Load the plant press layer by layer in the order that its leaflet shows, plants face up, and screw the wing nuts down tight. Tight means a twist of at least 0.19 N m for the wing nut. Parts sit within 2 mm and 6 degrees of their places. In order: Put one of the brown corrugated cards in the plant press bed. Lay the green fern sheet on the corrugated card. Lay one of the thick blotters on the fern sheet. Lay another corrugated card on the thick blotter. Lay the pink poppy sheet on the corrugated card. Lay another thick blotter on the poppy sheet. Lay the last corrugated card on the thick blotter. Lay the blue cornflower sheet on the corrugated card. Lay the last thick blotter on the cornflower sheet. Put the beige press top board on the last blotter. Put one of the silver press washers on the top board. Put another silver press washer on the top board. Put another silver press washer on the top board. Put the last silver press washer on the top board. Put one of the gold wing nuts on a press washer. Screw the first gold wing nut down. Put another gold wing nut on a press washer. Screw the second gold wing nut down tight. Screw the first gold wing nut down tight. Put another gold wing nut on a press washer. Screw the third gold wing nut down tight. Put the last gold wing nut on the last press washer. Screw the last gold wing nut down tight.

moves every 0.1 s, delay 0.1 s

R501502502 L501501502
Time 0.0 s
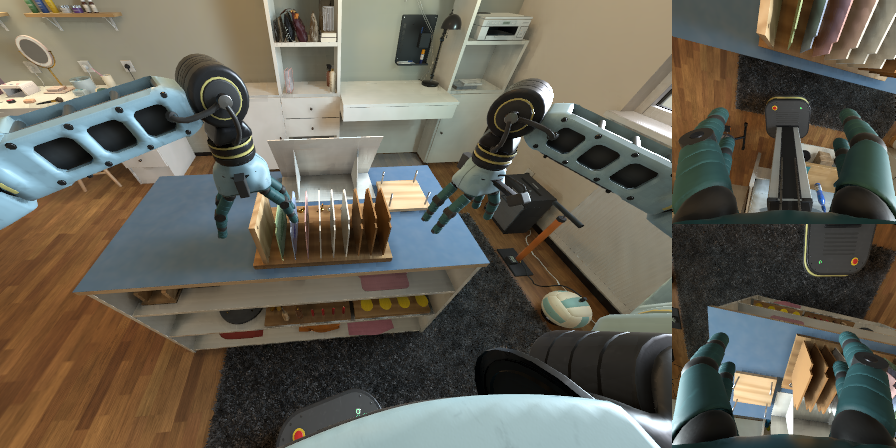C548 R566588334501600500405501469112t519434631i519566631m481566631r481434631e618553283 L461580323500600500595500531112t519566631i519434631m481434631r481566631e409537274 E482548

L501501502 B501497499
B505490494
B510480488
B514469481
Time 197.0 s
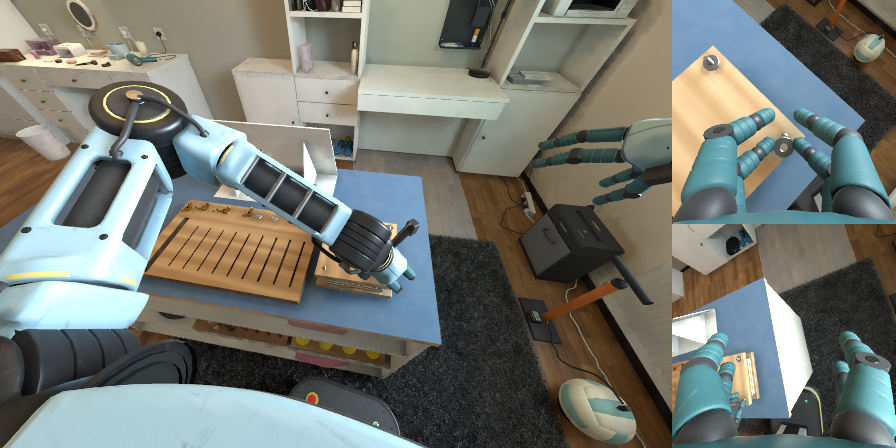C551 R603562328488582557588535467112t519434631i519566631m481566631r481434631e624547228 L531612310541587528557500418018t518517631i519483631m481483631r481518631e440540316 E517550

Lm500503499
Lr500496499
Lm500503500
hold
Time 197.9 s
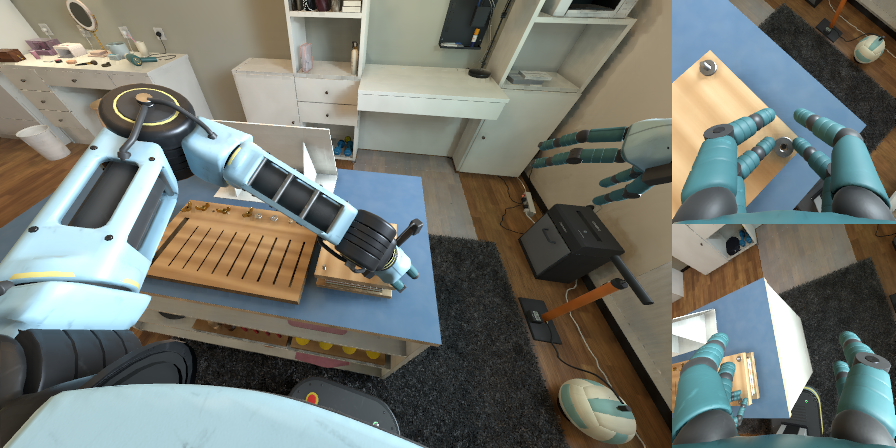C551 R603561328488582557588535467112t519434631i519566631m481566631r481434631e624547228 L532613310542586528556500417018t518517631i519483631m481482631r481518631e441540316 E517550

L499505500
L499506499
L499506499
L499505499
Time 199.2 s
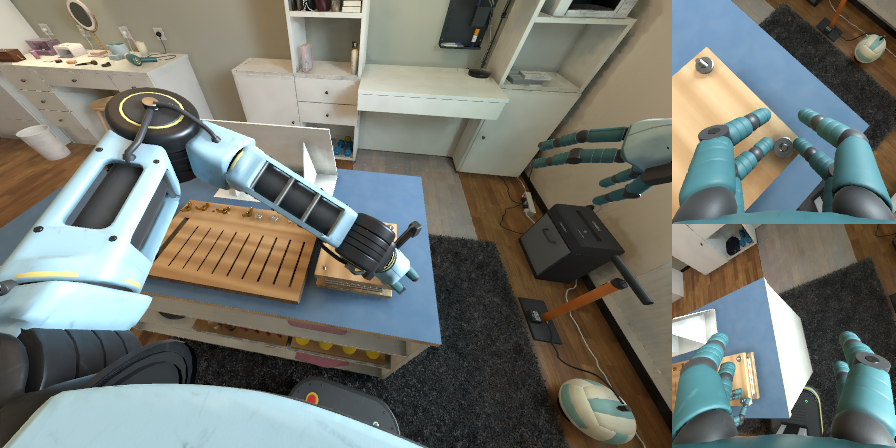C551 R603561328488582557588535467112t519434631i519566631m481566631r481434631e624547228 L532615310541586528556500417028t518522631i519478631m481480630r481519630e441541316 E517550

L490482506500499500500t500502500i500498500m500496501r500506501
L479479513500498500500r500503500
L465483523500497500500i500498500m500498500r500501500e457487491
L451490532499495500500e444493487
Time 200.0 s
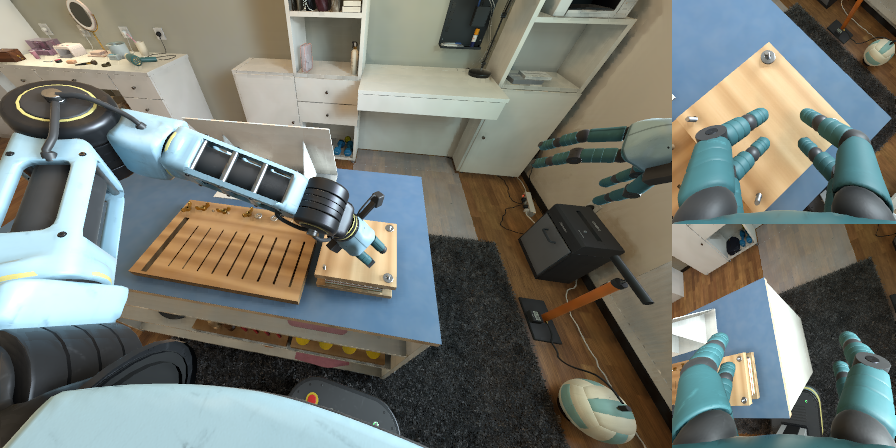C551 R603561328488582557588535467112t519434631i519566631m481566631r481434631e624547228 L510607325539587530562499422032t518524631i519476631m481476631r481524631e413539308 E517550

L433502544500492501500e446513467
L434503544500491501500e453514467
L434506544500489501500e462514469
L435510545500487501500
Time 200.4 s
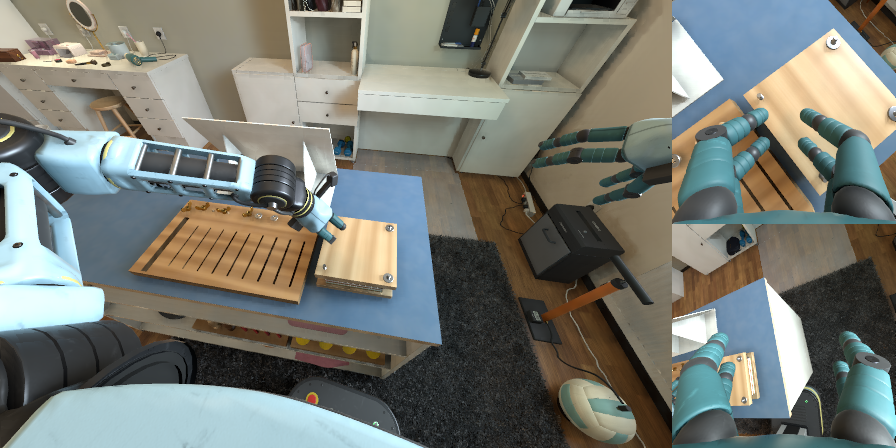C551 R603561328488582557588535467112t519434631i519566631m481566631r481434631e624547228 L489607339537587533568499427032t518524631i519476631m481476631r481524631e397544298 E517550

L436514545500484501500
L437519545500481501500
L440523543500479501500
L443526541501477501500
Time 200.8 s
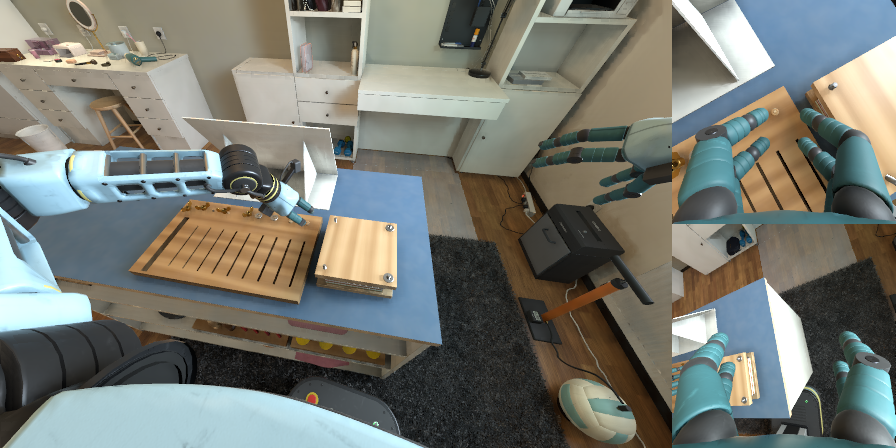C551 R603561328488582557588535467112t519434631i519566631m481566631r481434631e624547228 L469612354530587538580499440032t518524631i519476631m481476631r481524631e390548291 E517550

L451524535502479501500
L463520526502483500500
L476513517502489500500
L487508508
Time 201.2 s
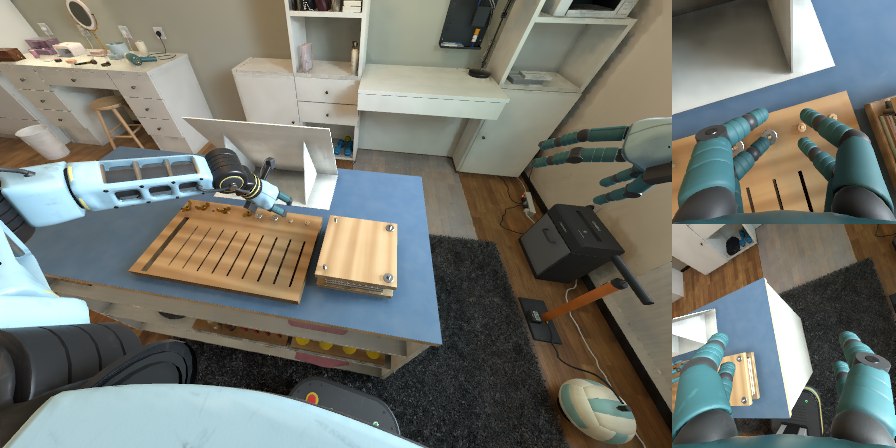C551 R603561328488582557588535467112t519434631i519566631m481566631r481434631e624547228 L453619365521587545591499460032t518524631i519476631m481476631r481524631e388551289 E517550

hold
hold
hold
hold
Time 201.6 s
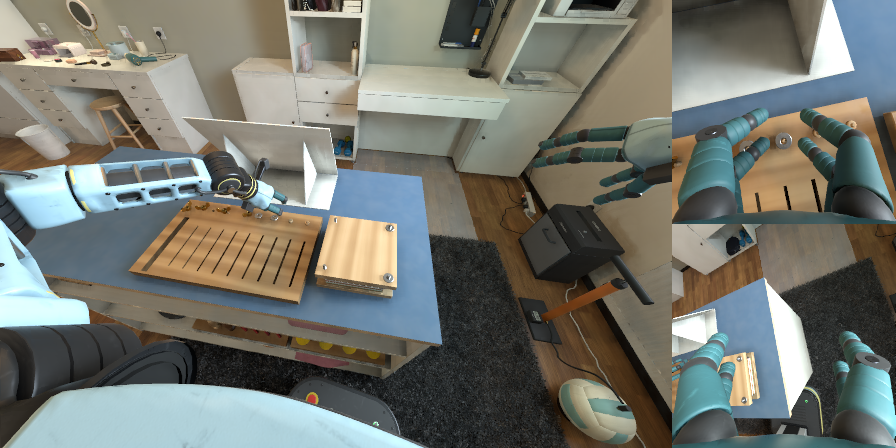C551 R603561328488582557588535467112t519434631i519566631m481566631r481434631e624547228 L452620366520586546592500462032t518524631i519476631m481476631r481524631e388551289 E517550

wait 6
L501500499
hold
hold
hold
hold
L500504499
L500507499
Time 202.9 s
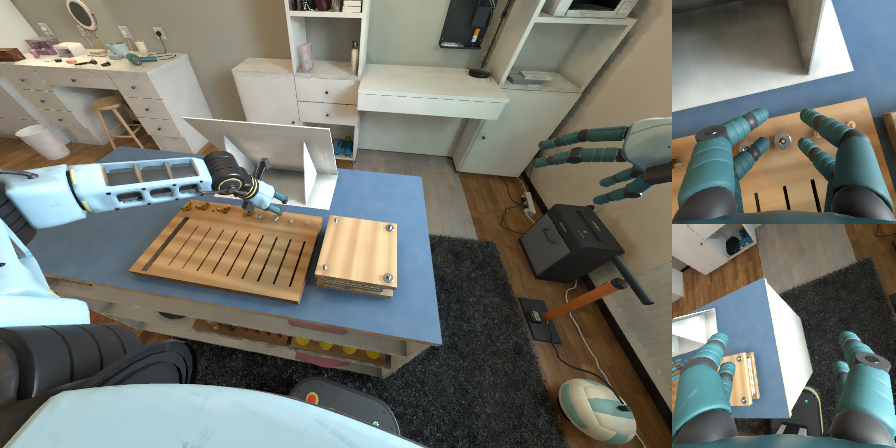C551 R603561328488582557588535467112t519434631i519566631m481566631r481434631e624547228 L452620366520586546592500462032t518524631i519476631m481476631r481524631e388551290 E517550

L500514499
L499519499500499500500
L499520499
L499517499t500495500i500505500m500505500r500495500
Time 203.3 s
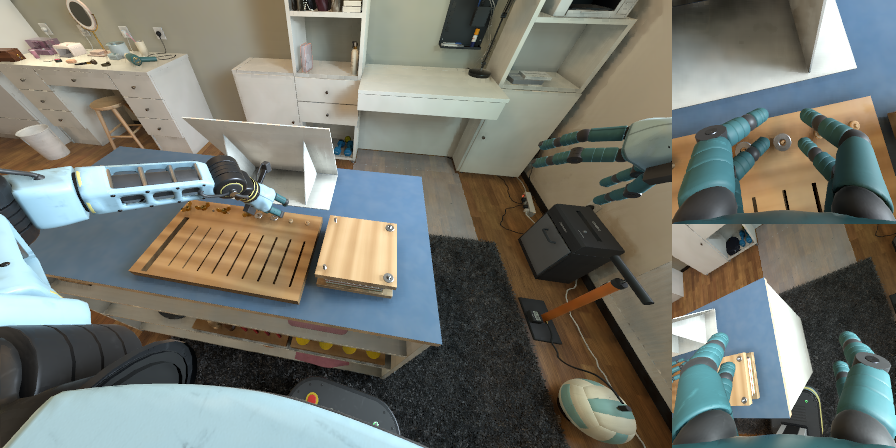C551 R603561328488582557588535467112t519434631i519566631m481566631r481434631e624547228 L452625366519587546593500462032t518524631i519476631m481476631r481524631e389552291 E517550

L500511499
Lt500495500r500495500
Lt500498500
Lt500495499i500507498m500508498r500493498
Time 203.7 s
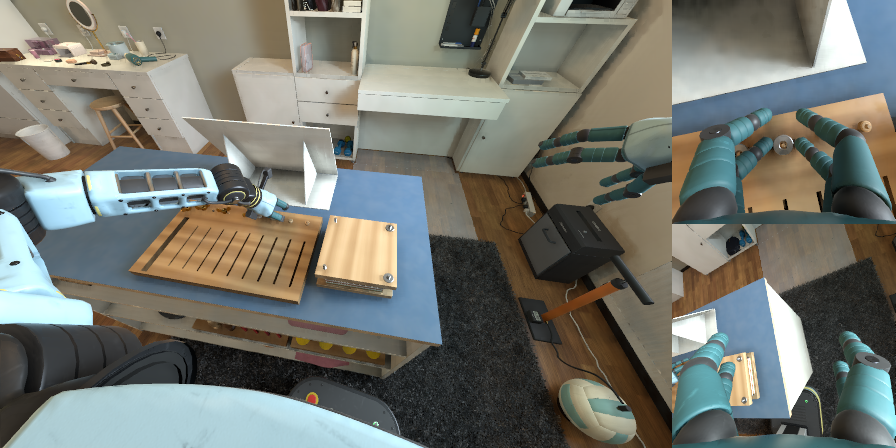C551 R603561328488582557588535467112t519434631i519566631m481566631r481434631e624547228 L452627366519586546593500462023t518519631i519480631m481480631r481520631e390552292 E517550

Lt500492497i500512496m500513496r500488496
Lt500492497i500513496m500513496r500487496
Lt500503501i500497502m500500501r500500501
hold
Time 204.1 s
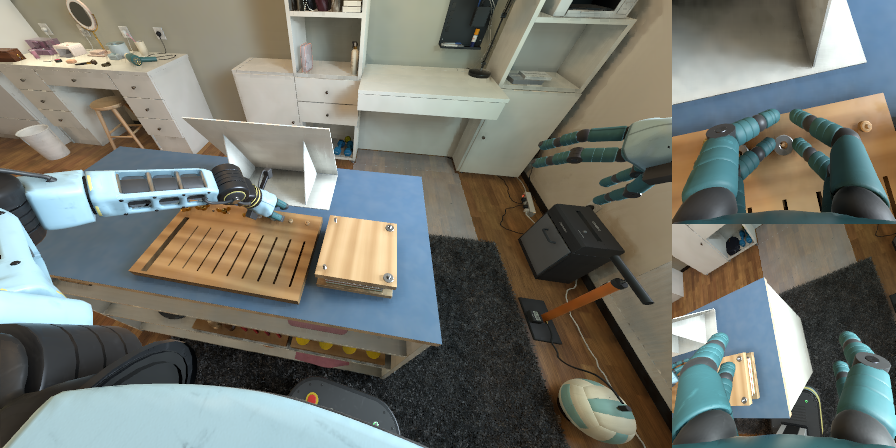C551 R603561328488582557588535467112t519434631i519566631m481566631r481434631e624547228 L452627366519587546593500462004t518511628i519491628m481483630r481517630e390552292 E517550

Lr500501501
Li500496501
hold
hold
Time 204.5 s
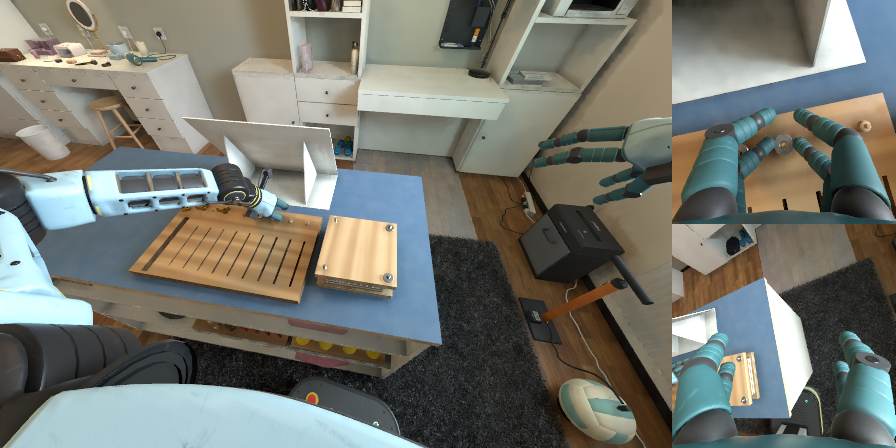C551 R603561328488582557588535467112t519434631i519566631m481566631r481434631e624547228 L452627366519587546593500462019t518517631i519483631m481482631r481518631e390552292 E517550

L500500499
L500496499
L500490500r500499500
L500482499500500500500
L504473498
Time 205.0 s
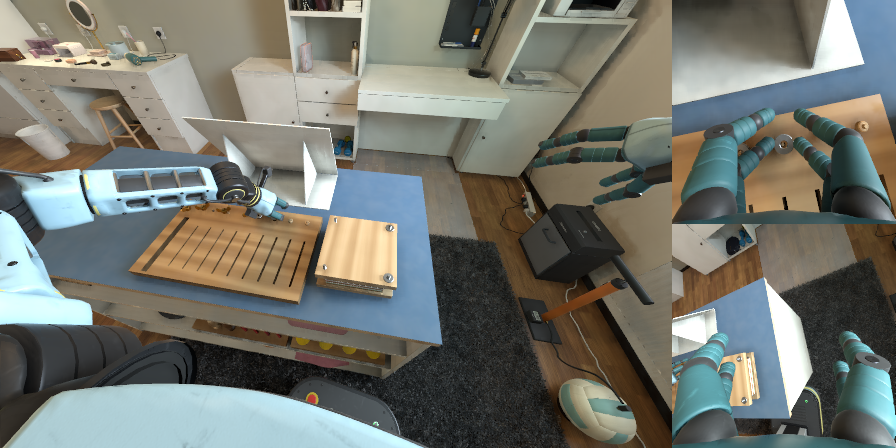C551 R603561328488582557588535467112t519434631i519566631m481566631r481434631e624547228 L452623366519587546593500462019t518517631i519483631m481482631r481519632e389552291 E517550

L510466496
L524461493m500502500
L537459489500499501500r500498499
L551464483
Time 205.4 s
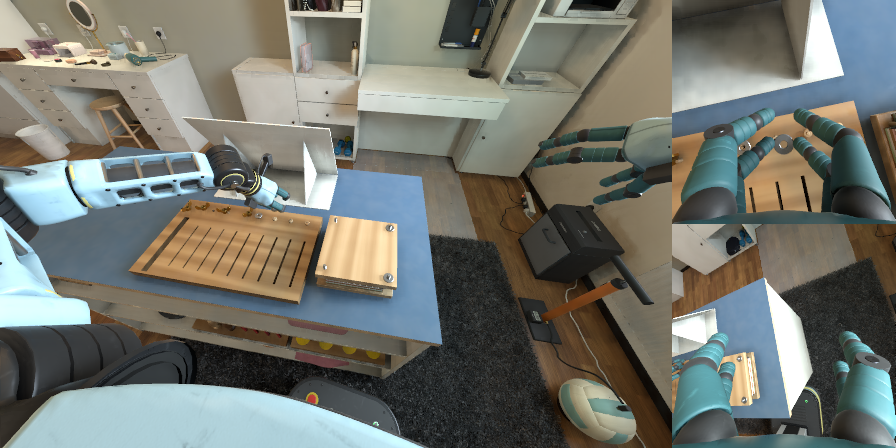C551 R603561328488582557588535467112t519434631i519566631m481566631r481434631e624547228 L458612365519587546593500463019t518517631i519483631m481482632r481518631e390549291 E517550

L560473479
L566487474500499500500m500502499e536480532
L567498472r500498500e541483533
L565508471e547487533
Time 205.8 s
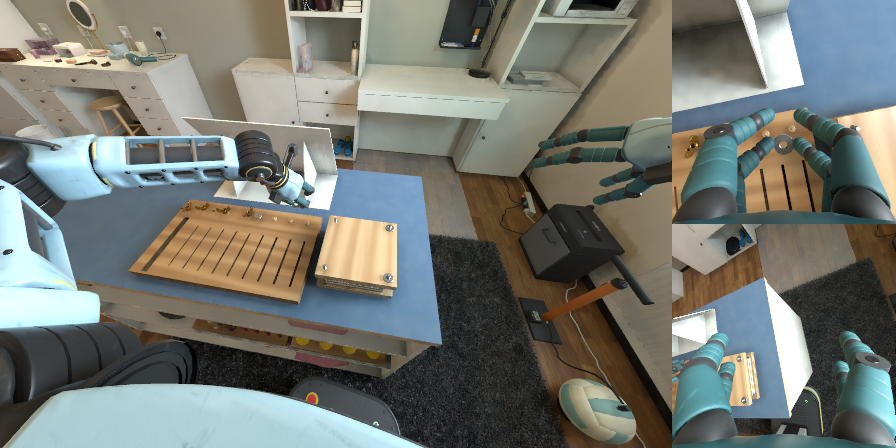C551 R603561328488582557588535467112t519434631i519566631m481566631r481434631e624547228 L478606358517587547593501464019t518517631i519483631m481482632r481518631e400544301 E517550

L560515472m500502499e548492530
L547516477r500497499
L534513483500500499500m500503499
L518508490
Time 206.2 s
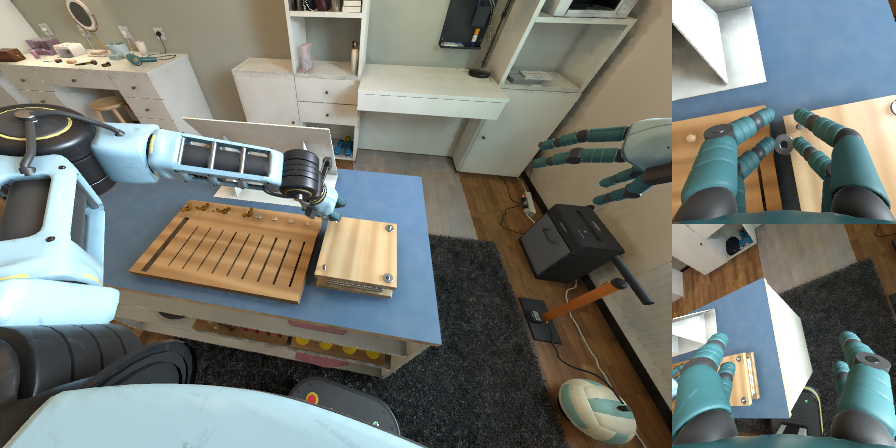C551 R603561328488582557588535467112t519434631i519566631m481566631r481434631e624547228 L496611350517587547593501464019t518517631i519483631m481482631r481518631e413542309 E517550

hold
hold
L499501499
hold
Lr500497499
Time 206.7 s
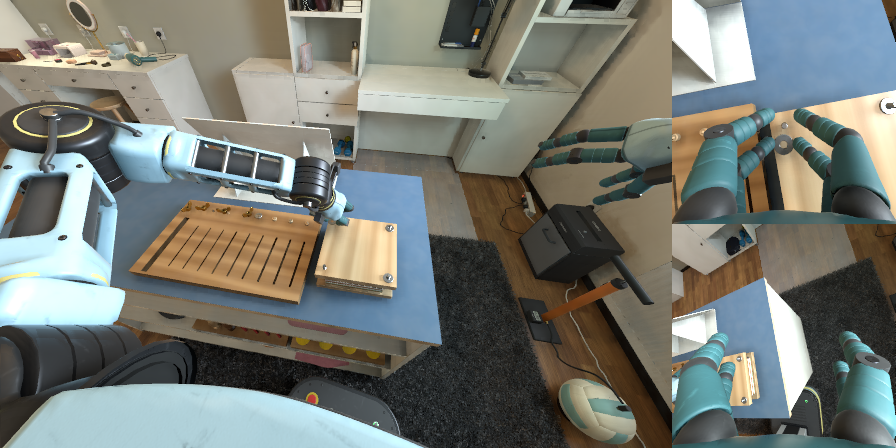C551 R603561328488582557588535467112t519434631i519566631m481566631r481434631e624547228 L497611349518587547593500464019t518517631i519483631m481482631r481518631e415543310 E517550

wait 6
L500501501
L501502504m500504499
L503503509
L505504513
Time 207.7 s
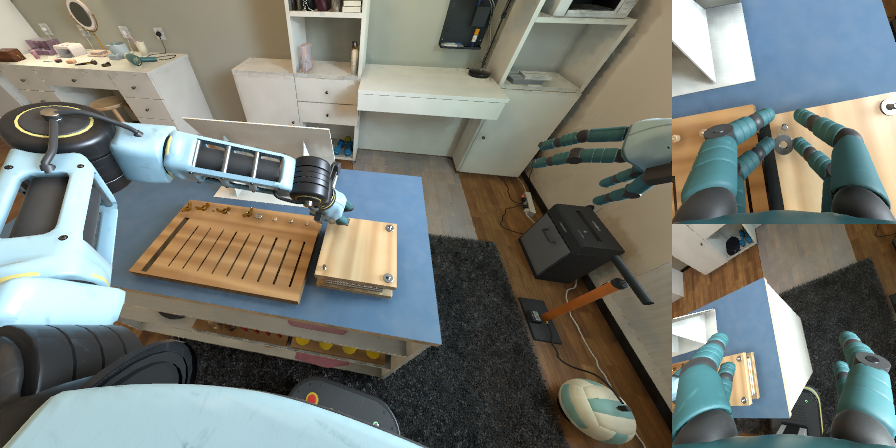C551 R603561328488582557588535467112t519434631i519566631m481566631r481434631e624547228 L498612351517587547593500464019t518517631i519483631m481482631r481518631e416543311 E517550

L505505512
L504505509
L502504505
hold
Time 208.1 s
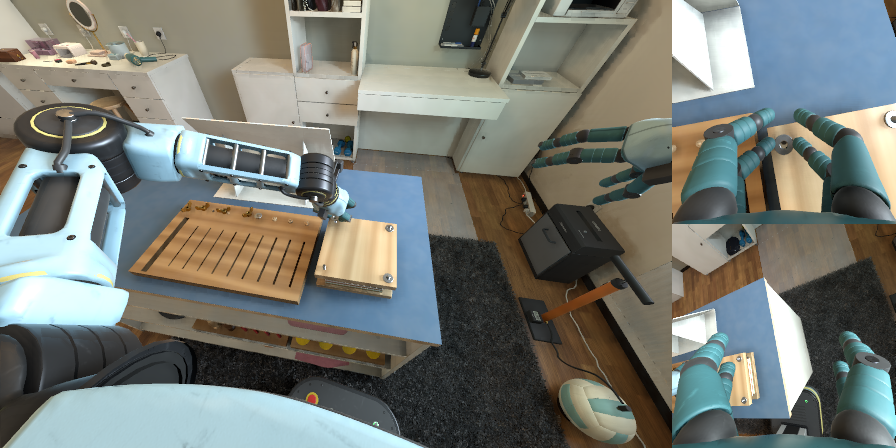C551 R603561328488582557588535467112t519434631i519566631m481566631r481434631e624547228 L499613354518587546593500464019t518517631i519483631m481482631r481518631e418544312 E517550

hold
Lr500496499
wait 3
L499502499
L498503499
L498505499
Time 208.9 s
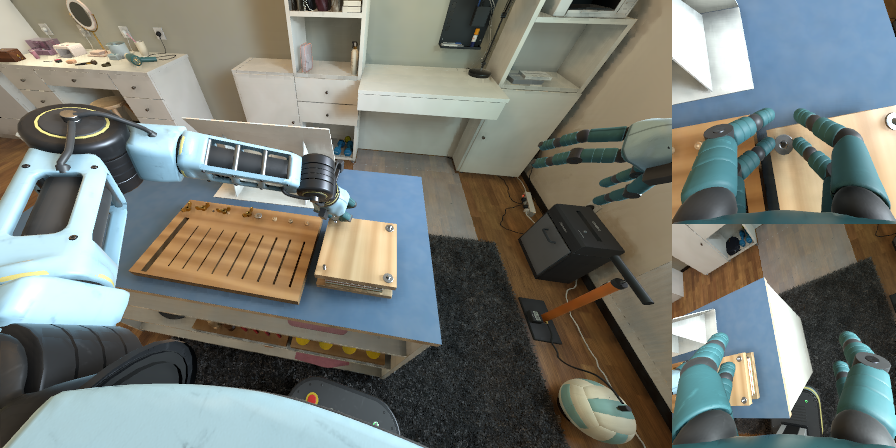C551 R603561328488582557588535467112t519434631i519566631m481566631r481434631e624547228 L499613354518587547593500464019t518517631i519483631m481482631r481518631e418544312 E517550

L499506499
L499506499
L499505499
Lr500496498
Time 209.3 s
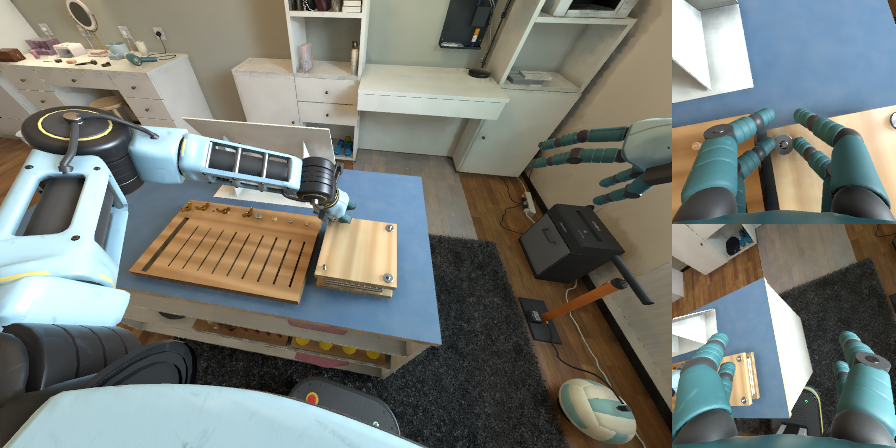C551 R603561328488582557588535467112t519434631i519566631m481566631r481434631e624547228 L499615354518587547593500464019t518517631i519483631m481482631r481518631e418544312 E517550

hold
hold
Lr500496499
Lt500505500i500495500m500498499r500501499
Lm500497499r500502499
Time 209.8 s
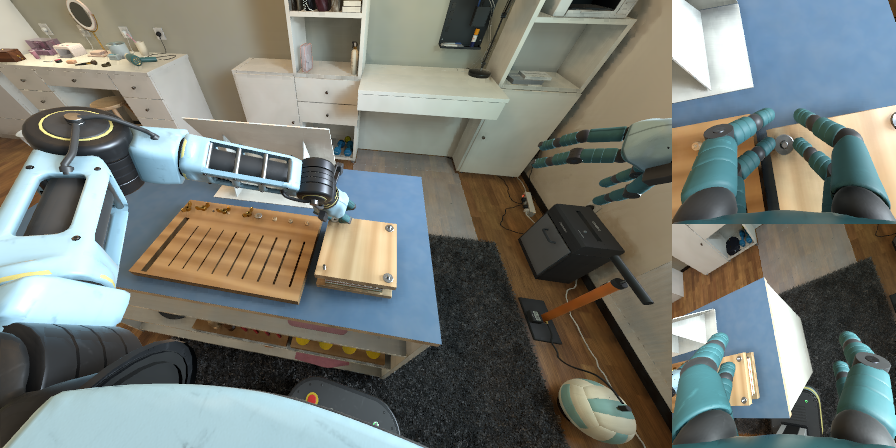C551 R603561328488582557588535467112t519434631i519566631m481566631r481434631e624547228 L499615354518587547593500464021t518519631i519482631m481482631r481518631e418545312 E517550

Lm500497499r500502500
Lt500501500m500497500r500503500
L498496499500499500500m500498501r500503501
L497487500r500503501
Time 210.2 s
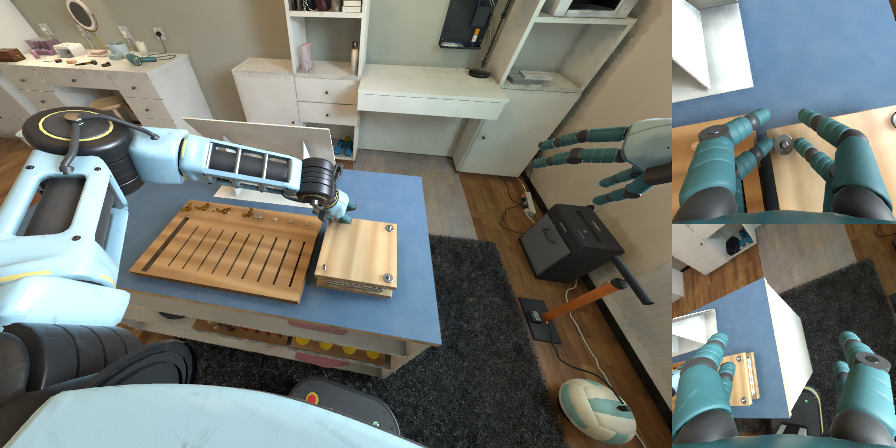C551 R603561328488582557588535467112t519434631i519566631m481566631r481434631e624547228 L499615354517587547593500464028t518522631i519478631m481479630r481520630e418545312 E517550

L488481502499495500500t500502500i500498500m500497501r500505501
L473481505498491500500r500503501
L455487510498484500500e474493486
L439495514498478500500e467498482
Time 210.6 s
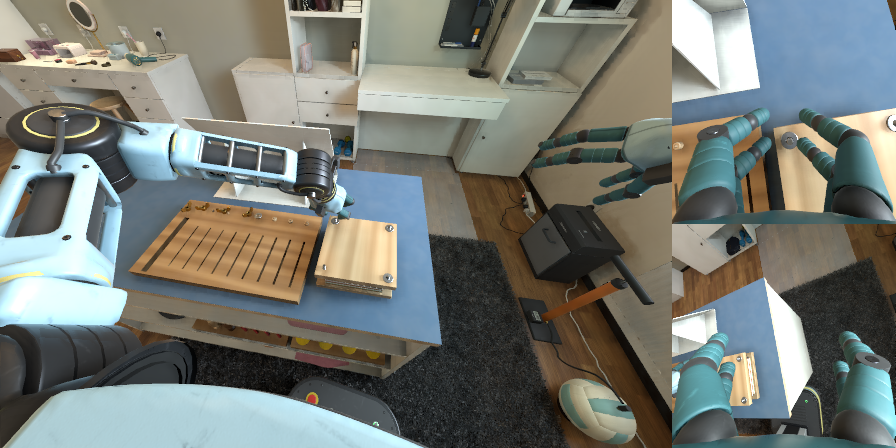C551 R603561328488582557588535467112t519434631i519566631m481566631r481434631e624547228 L492609356514587547596500472032t518524631i519476631m481477631r481524631e413543309 E517550

L428503517498473501500e465502480
L421508517498471501500e465506478
L420512517499470501500e468507478
L420515517500469501500
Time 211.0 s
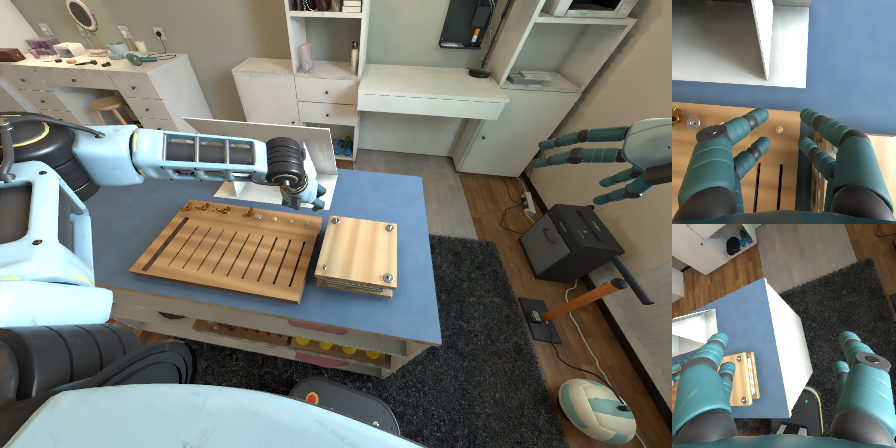C551 R603561328488582557588535467112t519434631i519566631m481566631r481434631e624547228 L472610360502588547600499498032t518524631i519476631m481476631r481524631e402544302 E517550

L423519516501469501500
L426523516502469502500
L436523514503473502500
L451520511503479502500
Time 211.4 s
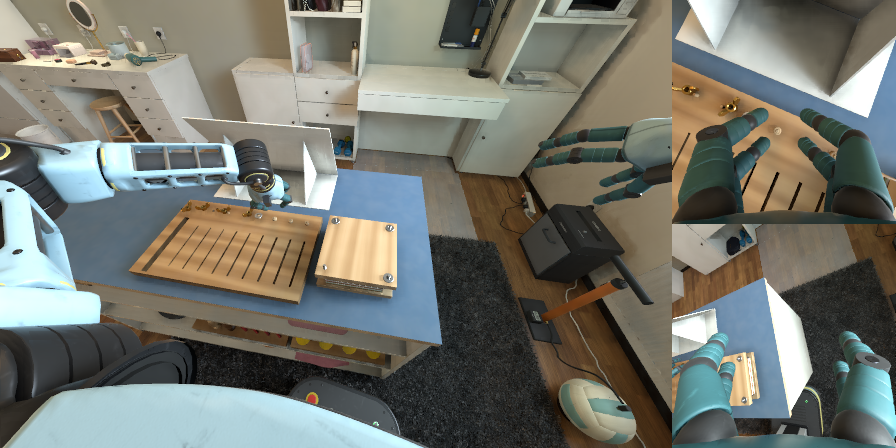C551 R603561328488582557588535467112t519434631i519566631m481566631r481434631e624547228 L445616366484588545594500534032t518524631i519476631m481476631r481524631e395548297 E517550

L468514506502486501500
L483507503
hold
hold
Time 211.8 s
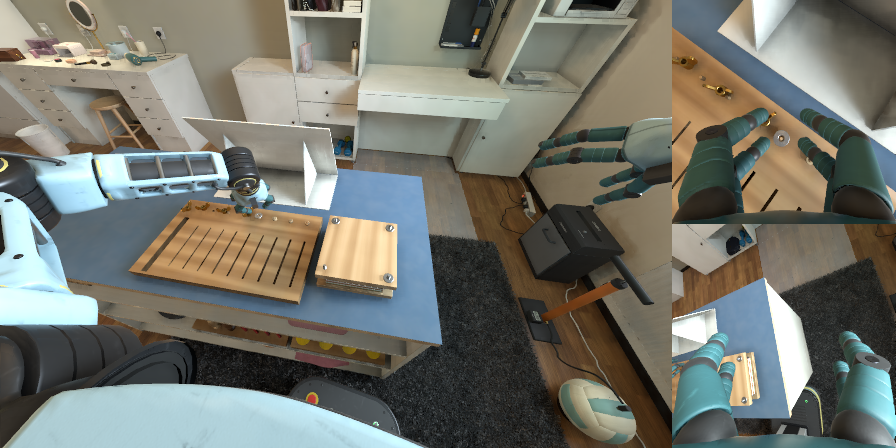C551 R603561328488582557588535467112t519434631i519566631m481566631r481434631e624547228 L436620368478587544589500545032t518524631i519476631m481476631r481524631e394550296 E517550

hold
L500501499
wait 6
L501500499
hold
hold
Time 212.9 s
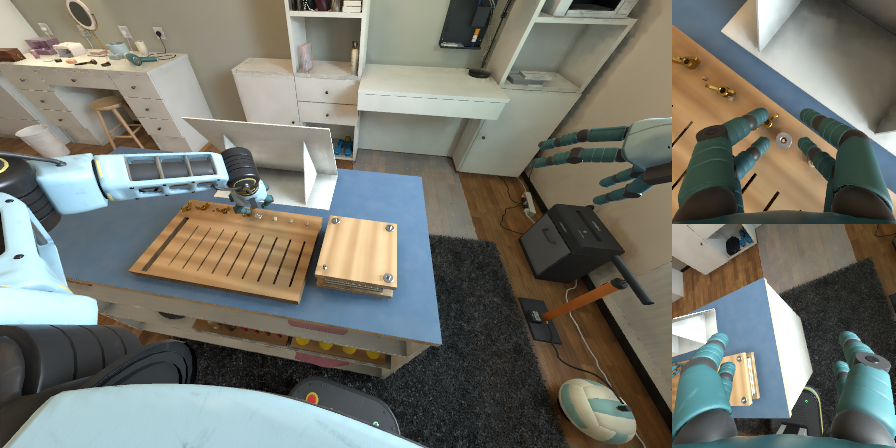C551 R603561328488582557588535467112t519434631i519566631m481566631r481434631e624547228 L436620368478587544589500546032t518524631i519476631m481476631r481524631e394550296 E517550

L500504500
L500508500
L499514499
L499519499501500501500
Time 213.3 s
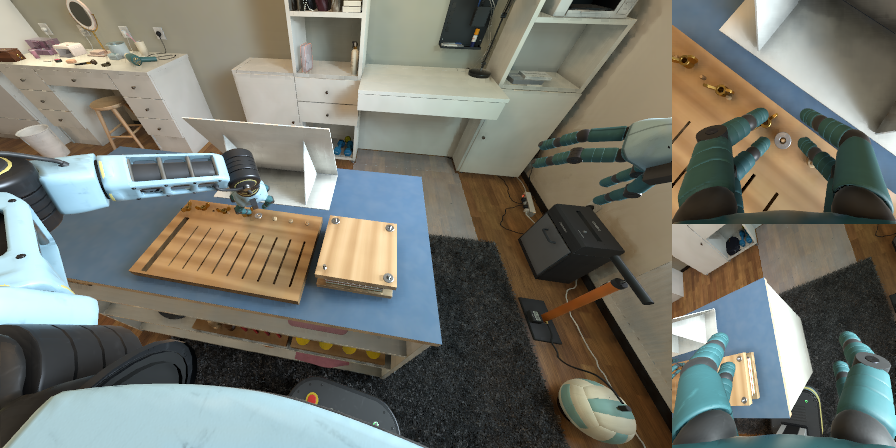C551 R603561328488582557588535467112t519434631i519566631m481566631r481434631e624547228 L437621368478587544589500546032t518524631i519476631m481476631r481524631e394550296 E517550

L499520499
L499518499t500495500i500505500m500505500r500494500
L499512499
Lt500495500i500505500m500505500
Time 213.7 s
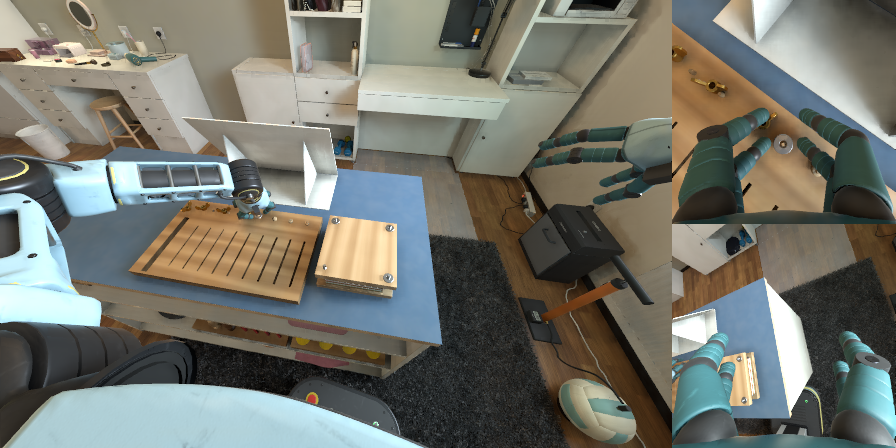C551 R603561328488582557588535467112t519434631i519566631m481566631r481434631e624547228 L436627368477586545589500546026t518521631i519479631m481479631r481520631e395552297 E517550

L500503499t500498500i500504499m500504499r500496499
Lt500495498i500508497m500509497r500491497
Lt500492497i500513495m500514495r500486495
Li500512496r500486495
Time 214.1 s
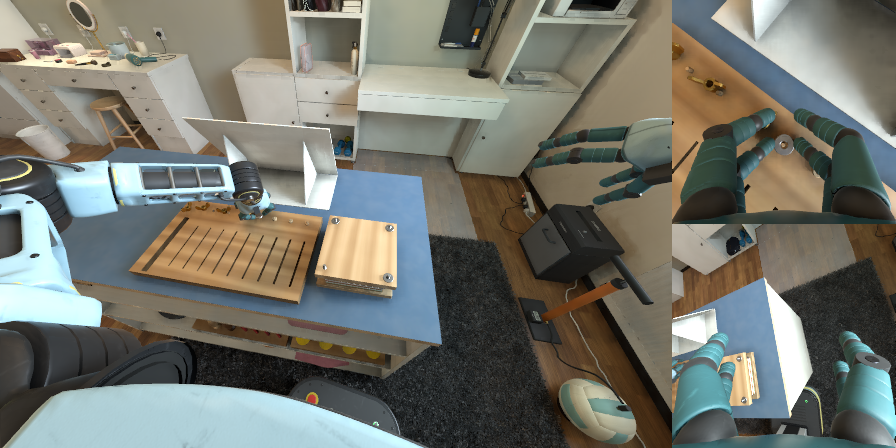C551 R603561328488582557588535467112t519434631i519566631m481566631r481434631e624547228 L436627368477586545589500546012t518515629i519487629m481483630r481518630e395552298 E517550

Lr500487496
Lt500505503i500491504m500499501r500500501
hold
Lt500505502m500499501
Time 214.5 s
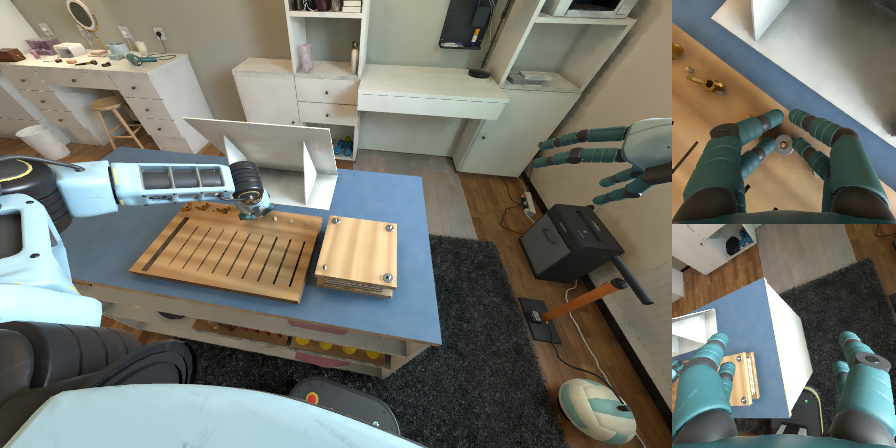C551 R603561328488582557588535467112t519434631i519566631m481566631r481434631e624547228 L436627368477586545589500546015t518516631i519486630m481482631r481518631e395552298 E517550

hold
hold
hold
hold
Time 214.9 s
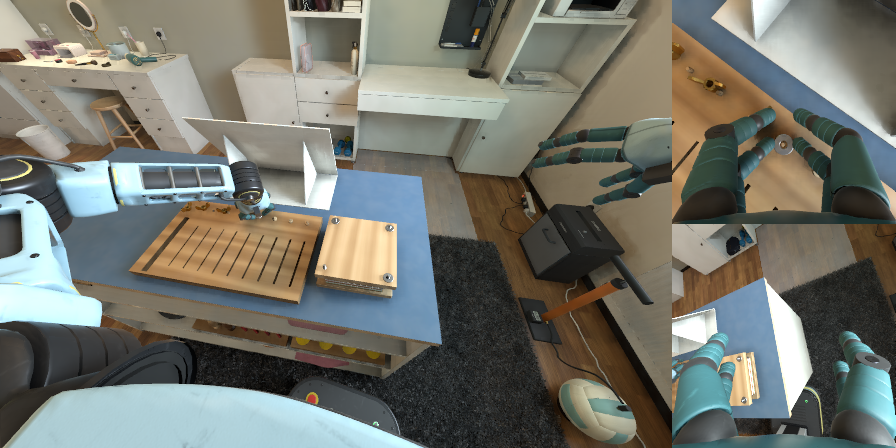C551 R603561328488582557588535467112t519434631i519566631m481566631r481434631e624547228 L436627368477586545589500546018t518517631i519483631m481482631r481518631e395552298 E517550

Li500498500r500500501
L499501499
L499498500i500499500
L499493500m500501500
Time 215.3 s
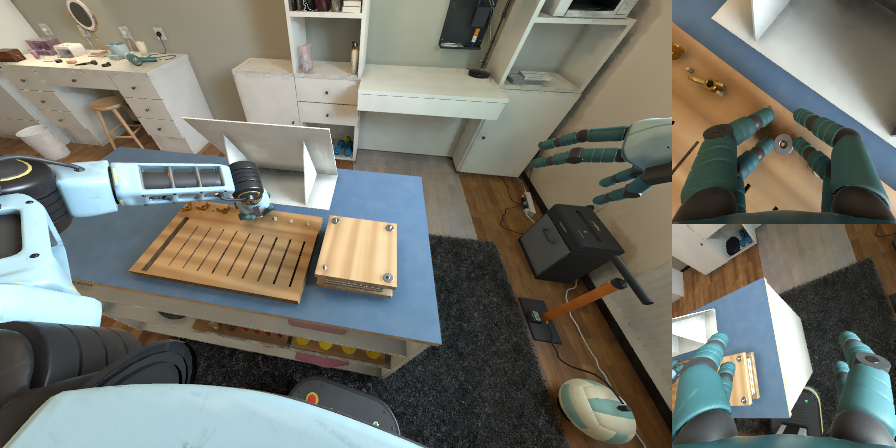C551 R603561328488582557588535467112t519434631i519566631m481566631r481434631e624547228 L436627368477586545589500546019t518517631i519482631m481481632r481518632e395552298 E517550

L500485500m500502500e499492498
L503476497
L507467492500501500500r500498499
L516463484
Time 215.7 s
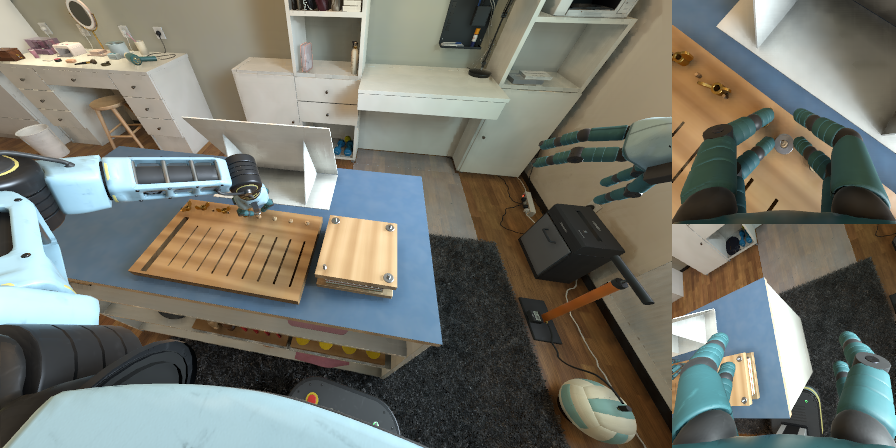C551 R603561328488582557588535467112t519434631i519566631m481566631r481434631e624547228 L437620368477586545589500545019t518517631i519482631m481482632r481519632e394549296 E517550

L528462473500502500500m500502499
L540466463500502500500r500498499
L550474454500502500500
L555481448499502500500r500498499e521483517
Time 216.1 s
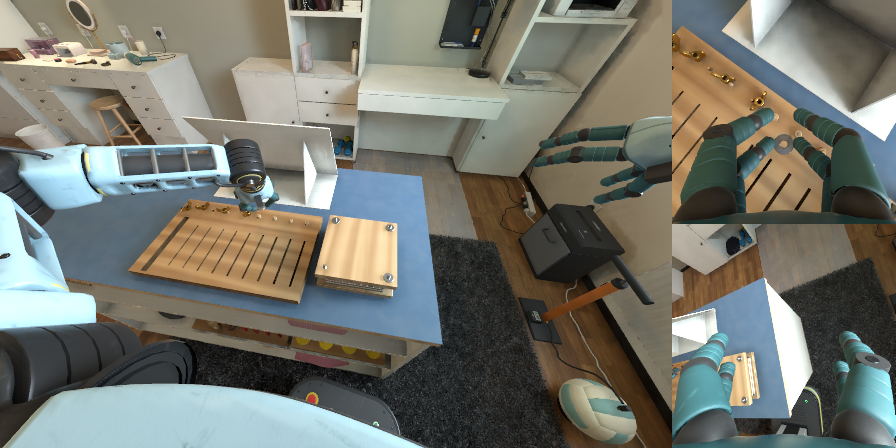C551 R603561328488582557588535467112t519434631i519566631m481566631r481434631e624547228 L448608358478586546590500543019t518517631i519482631m481482631r481518631e395546296 E517550

L558485445499502500500m500502499e528481522
L558489444499502500500e535479525
L558492443499502500500m500503499
L556498442499502500500r500497499
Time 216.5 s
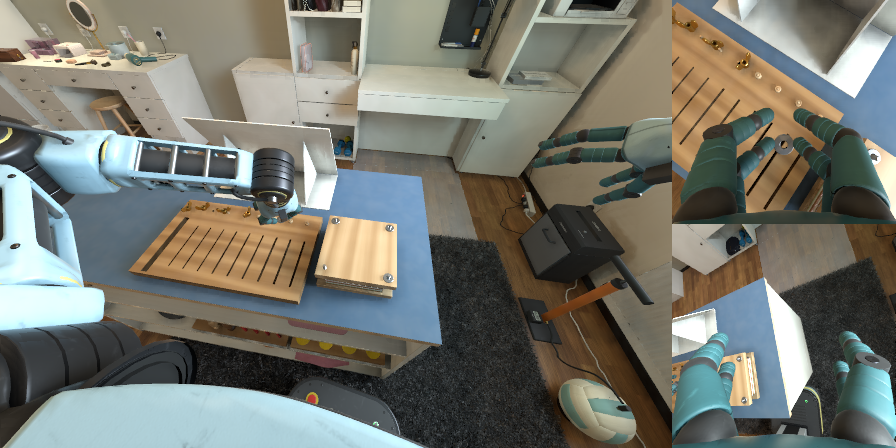C551 R603561328488582557588535467112t519434631i519566631m481566631r481434631e624547228 L469604339479586546591500541019t518517631i519482631m481482631r481518631e404541304 E517550

L555505441499503500500
L551513441
L548519443499502500500
L541520449499502499500
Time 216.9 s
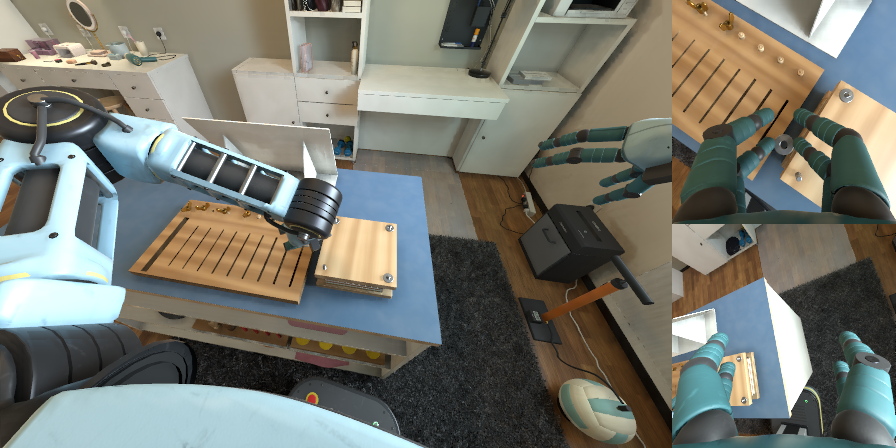C551 R603561328488582557588535467112t519434631i519566631m481566631r481434631e624547228 L484606323480586547592500539019t518517631i519482631m481482631r481518631e423539313 E517550

L531517461r500497499e548502511
L519512474
L509507485
L503504493
